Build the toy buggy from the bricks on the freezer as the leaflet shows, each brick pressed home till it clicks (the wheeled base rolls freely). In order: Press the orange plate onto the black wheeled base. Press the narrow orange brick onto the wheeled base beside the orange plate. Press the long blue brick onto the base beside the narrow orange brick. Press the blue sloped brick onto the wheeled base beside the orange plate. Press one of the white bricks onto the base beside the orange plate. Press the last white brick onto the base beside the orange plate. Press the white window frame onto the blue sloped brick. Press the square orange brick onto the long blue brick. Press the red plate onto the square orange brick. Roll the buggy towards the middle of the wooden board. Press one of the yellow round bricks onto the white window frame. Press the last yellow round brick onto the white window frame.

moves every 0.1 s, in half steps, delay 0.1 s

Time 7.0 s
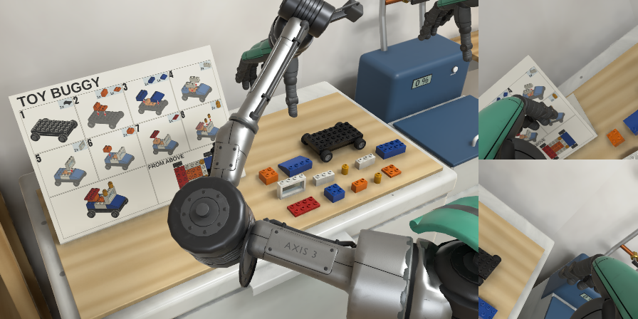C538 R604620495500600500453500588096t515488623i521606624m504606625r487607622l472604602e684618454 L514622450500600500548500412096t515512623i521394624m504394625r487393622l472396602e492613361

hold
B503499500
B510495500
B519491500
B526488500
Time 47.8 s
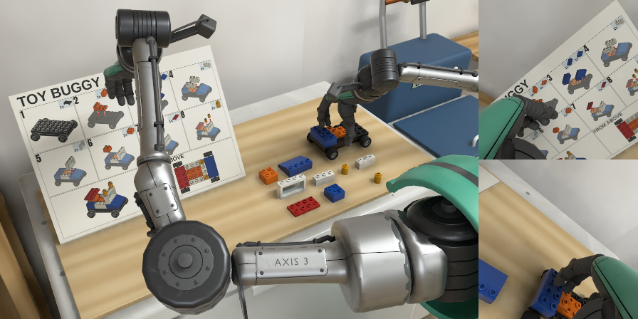C538 R553670491502600499454502589073t515503624i524591625m507590625r490540566l478539560e648636473 L458622437500600500548500412096t515512623i521394624m504394625r487393622l472396602e486615344

R487484495500468500500
R478492490500448500500
R468504486500432502500e513496503
R464512485500424502500
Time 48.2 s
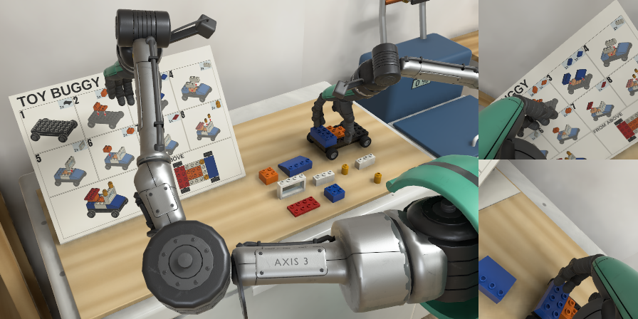C538 R550669489503600500431502572073t515503624i524591625m507590625r490540566l478539560e649635474 L458622437500600500548500412096t515512623i521394624m504394625r487393622l472396602e486615344

R465514487500424502500
R465514487500424502500
R465514487500422502500
R463514488500422502500i500499500
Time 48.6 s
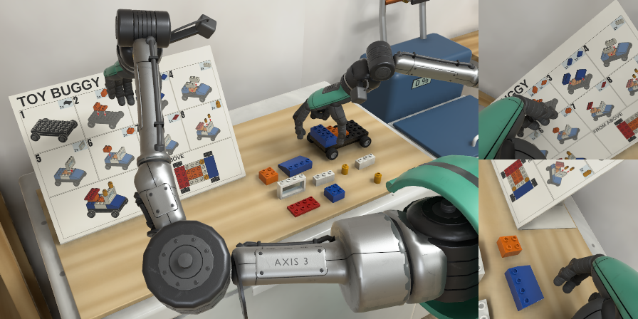C538 R542672486502600500403502524073t515503624i524591625m507590625r490540566l478539560e646636473 L458622437500600500548500412096t515512623i521394624m504394625r487393622l472396602e485615344

R463514488501424504500
R463516488501424504500
R466520487500426502500
R475526489500446502500
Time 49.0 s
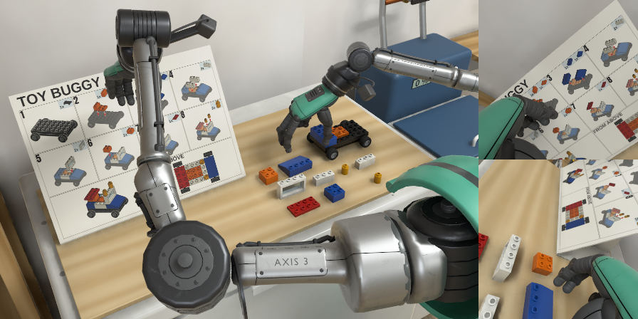C538 R534675484500600500405500468073t515503624i524590625m507590625r490540566l478539560e632636470 L458622438500600500548500412096t515512623i521394624m504394625r487393622l472396602e485615344

R484528493500468502500
R496522499502484500500
hold
hold
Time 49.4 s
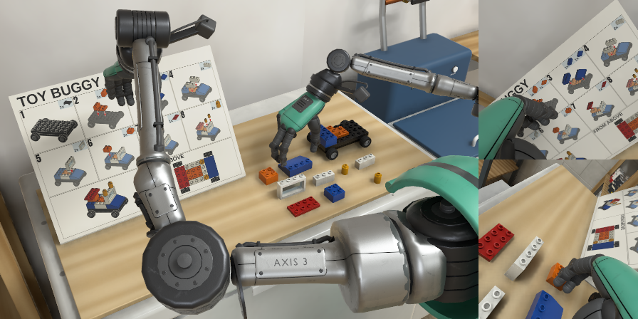C538 R531680482500600500414500448073t515503624i524590625m507590625r490540566l478539560e627637467 L458622438500600500548499412096t515512623i521394624m504394625r487393622l472396602e485615344

R500498500
hold
hold
R500514500
R500526500
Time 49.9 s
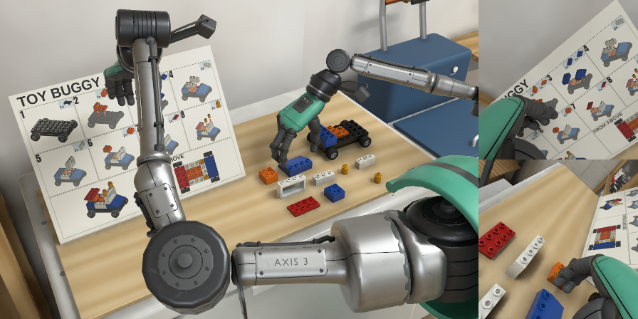C538 R531681483500600500414500448073t515503624i524590625m507590625r490540566l478539560e627637467 L458622437500600500548500412096t515512623i521394624m504394625r487393622l472396602e485615344

R500532500
R500526500
R500516498
hold
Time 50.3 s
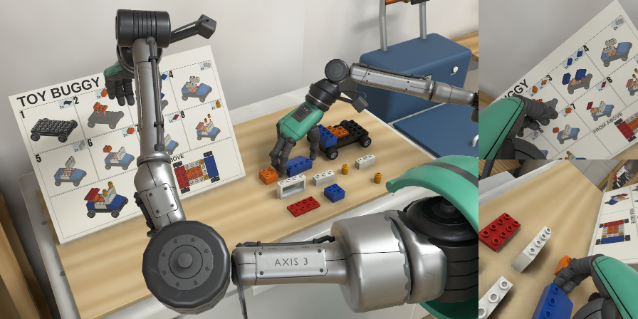C538 R531686482500600500414500448073t515503624i524590625m507590625r490540566l478539560e626639466 L458622438500600500548499412096t515512623i521394624m504394625r487393622l472396602e485615344

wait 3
Rt500503500i500496500m500497500
Rt500505500i500494500m500495500
Ri500494500
Rt500505500i500494500m500495500
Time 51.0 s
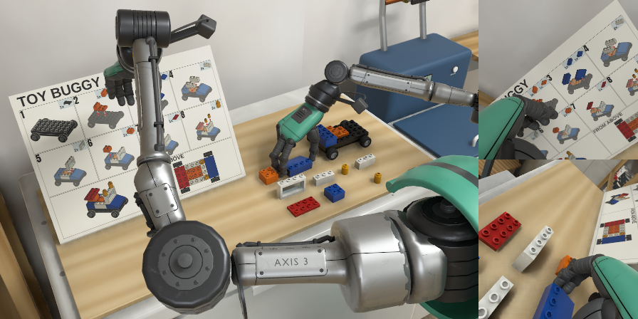C538 R531686482500600500414500448066t515506624i524586625m507587625r490540566l478539560e626639466 L458622437500600500548499412096t515512623i521394624m504394625r487393622l472396602e485615344

Rt500504500i500494500m500495500
Rt500499500i500499500m500495500
Rt500501500i500499500m500499500
Rt501515499i499494500m500495499r500500499l501500499
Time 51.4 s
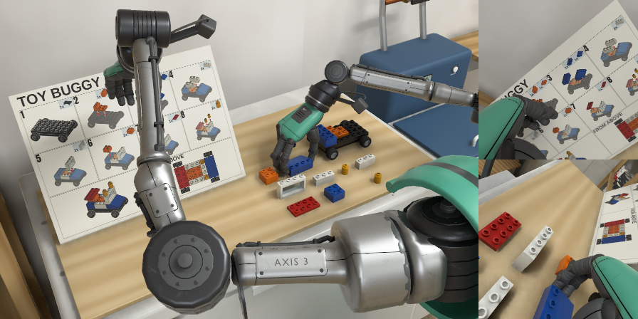C538 R531686482500600500414500448062t515506624i524583625m507583626r490540566l478539560e626639466 L458622437500600500548499412096t515512623i521394624m504394625r487393622l472396602e485615344

Rt502530496i499486499m499489497r500500497l501500497
Rt502539493i499481498m499483496
R502496500t502537493r500500497
R502480500t502538492i498479497m500481496r500500497l501501497
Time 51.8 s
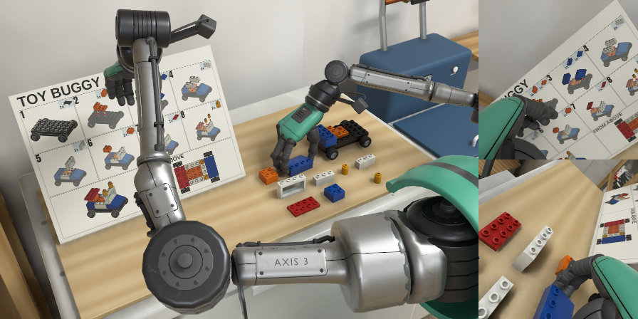C538 R531686482500600500414500448058t515510624i524582625m506582625r490540563l479539557e627639466 L458622437500600500548499412096t515512623i521394624m504394625r487393622l472396602e485615344

R500458500
R502432502500502500500r500500497e505470513
R509418506498510500500t503538491r500500497l500500498e516464519
R527426519498534500500
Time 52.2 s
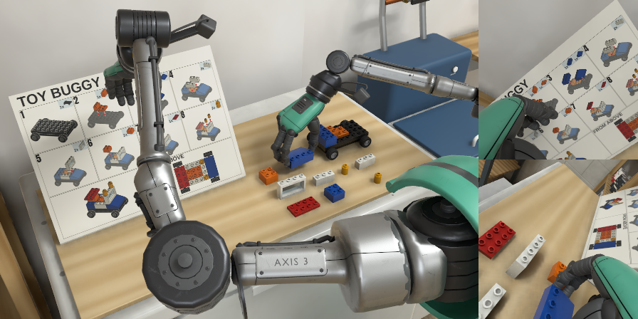C538 R531675483500600500414500450057t515509625i523581625m507582625r491540560l480540555e628634469 L458623437500600500548499412096t515512623i521394624m504394625r487393622l472396602e485615344

R546448533500558500500r499501497l500500498
R558474541500570498500
R559490545498574498500
R556500543498576500500r500501499l500501499
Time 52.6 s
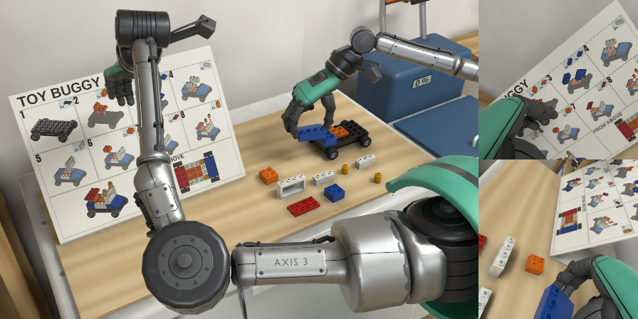C538 R541666490501600501401501489057t515509624i523581625m507582625r490541557l479540552e645633474 L459622438500600500548499412096t515512623i521394624m504394625r487393622l472396602e485615344

R556500543500578500500
R558500543500576498500
R559500545500576498500r500502499l500501499e544490503
R557502545498576498500e533490501
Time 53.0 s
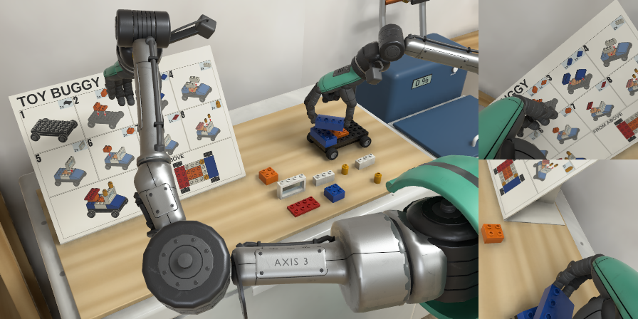C538 R553666499501600501410501544057t515509624i523581625m507582625r490541557l479541552e658632475 L458622437500600500548499412096t515512623i521394624m504394625r487393622l472396602e485615344

R554502544498576500500
R549516539500568500500
R539530531500554498500
R525536519500534498500
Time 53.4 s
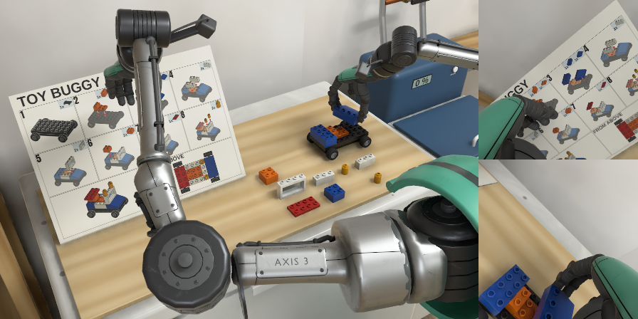C538 R564669508501600500444500583057t515509624i523581625m507582625r490543556l478542551e661633474 L458622437500600500548500412096t515512623i521394624m504394625r487393622l472396602e485615344

R510532508500516498500
R502520502
hold
hold
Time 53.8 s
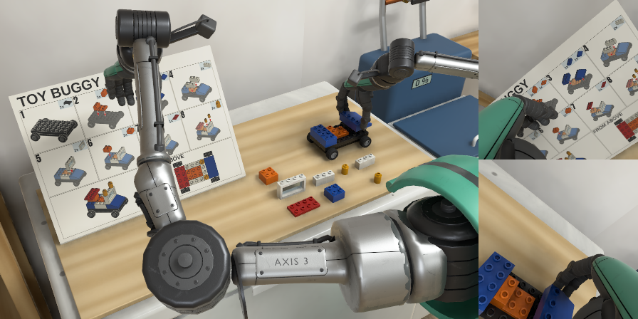C538 R567674510502600500454501589057t515509624i523581625m507582625r490543556l478542551e661635474 L458622438500600500548499412096t515512623i521394624m504394625r487393622l472396602e485615344

hold
R498502500500500502500
R496504501500502502500
R498504500500502502500
R498504500500502502500
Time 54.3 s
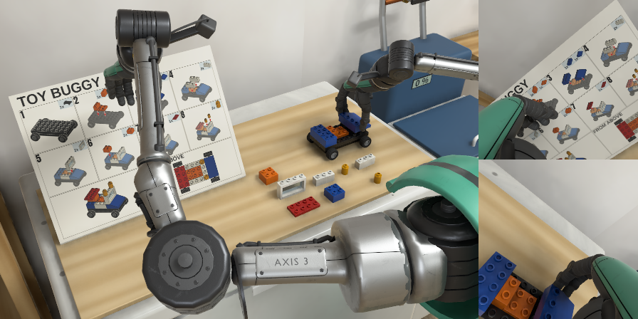C538 R566675510501600500454501589057t515509624i523581625m507582625r490543556l478542551e661635474 L458622438500600500548499412096t515512623i521394624m504394625r487393622l472396602e485615344

R500506500
R500506500
R500506500
R498504498
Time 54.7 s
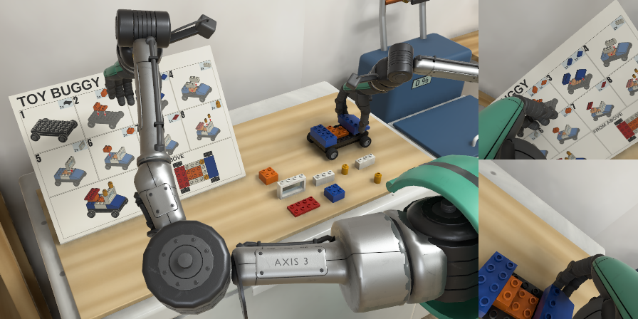C538 R566676510501600500455500589057t515509624i523581625m507582625r490543556l478542551e661636474 L458622437500600500548499412096t515512623i521394624m504394625r487393622l472396602e485615344

R498506498
R500506500
R500506500
R502506500
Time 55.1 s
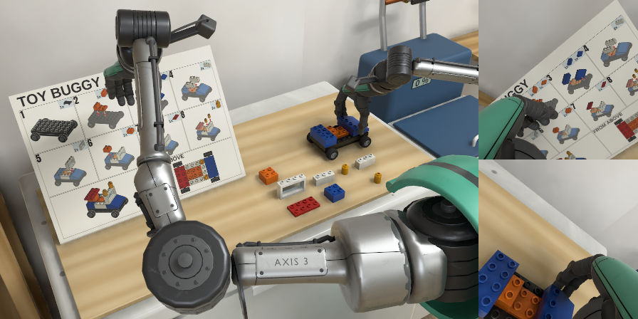C538 R566677510500600500455500589057t515509624i523581625m507582625r490543556l478542551e661636473 L458622437500600500548500412096t515512623i521394624m504394625r487393622l472396602e485615344

R500508500
R500512500
hold
hold
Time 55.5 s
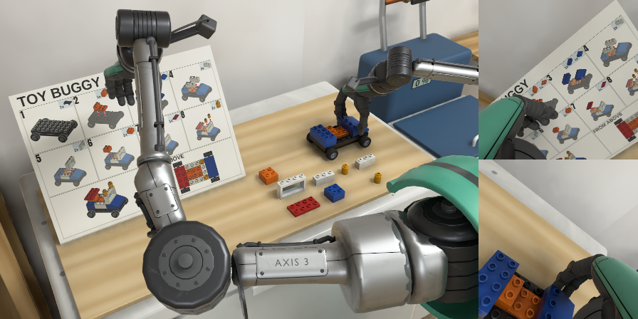C538 R566677510500600501455499589057t515509624i523581625m507582625r490543556l478542551e661636473 L458622437500600500548500412096t515512623i521394624m504394625r487393622l472396602e486615344

hold
R502506502t502520498i499490499m499491498
R502500502t500501500i500500501m500499500
Rt500499500i500501500m500501500
R502500500t500499500i500502500m500502500
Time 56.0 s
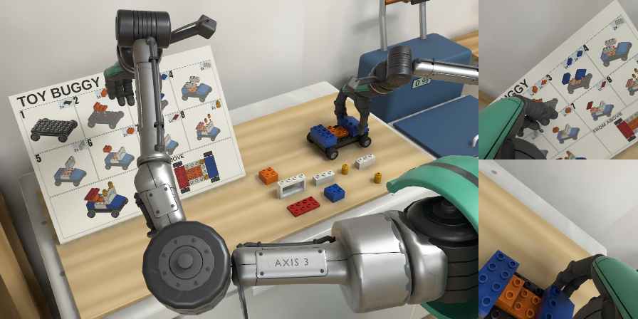C538 R566677510500600500455500589060t515508624i523583626m506583625r490543556l478542551e661636473 L458622437500600500548499412096t515512623i521394624m504394625r487393622l472396602e485615344

Rt500499500i500502500m500502500
R500498498t500498500i500503500m500503500
R500492500t500493500i500508500m500508500r500499504l500499503
R500482500t500495500i500506500
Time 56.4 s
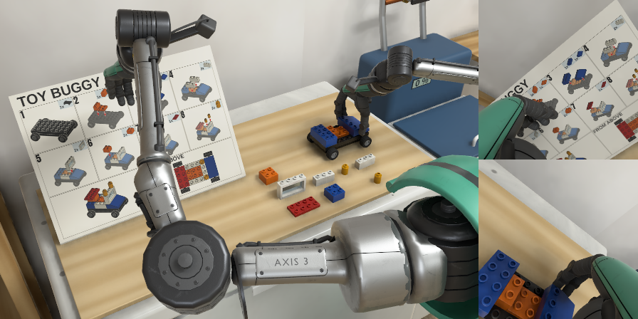C538 R566677510501600500455500589065t515506624i523585626m506586625r490543556l478542551e661636473 L458622437500600500548500412096t515512623i521394624m504394625r487393622l472396602e485615344

R500472500t500498500m500504500r500498507l501498506e501484506
R500468500e499482506
R500478500m500499500r499500504l500500503
R500490500r500500502l500500502
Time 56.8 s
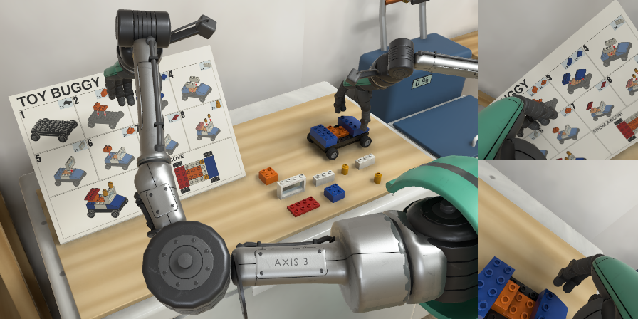C538 R566672510500600500455500589074t515502624i524591626m506591625r490541562l479539556e661634474 L458623437500600500548499412096t515512623i521394624m504394625r487393622l472396602e485615344

Rt500501500r500500502l500500502
Rl501499502
R500500500500498500500t500503500i500499500m500497500r500499502
R502498500500482502500t500509500i500494500m500492500
R502496500503464503500t500512500i500490500m500488500
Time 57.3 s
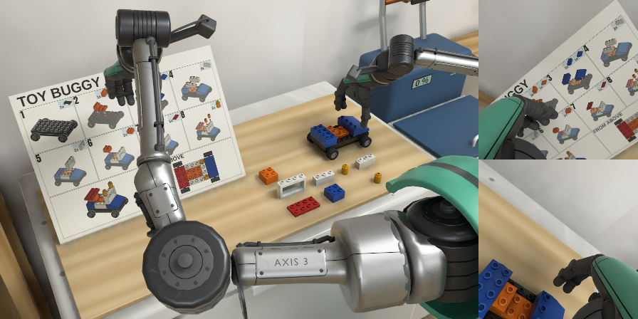C538 R566671510500600500453500588071t515504624i524590626m506589625r490540566l479539559e662633474 L458622437500600500548499412096t515512623i521394624m504394625r487393622l472396602e485615344

R502496498503446505500t500512500i500490500m500488500
R502498498501436506500t500511500i500490500m500488500
R502500500501432506500t500510500i500489500m500488500
R502500500501432506500t500509500i500487500m500493500
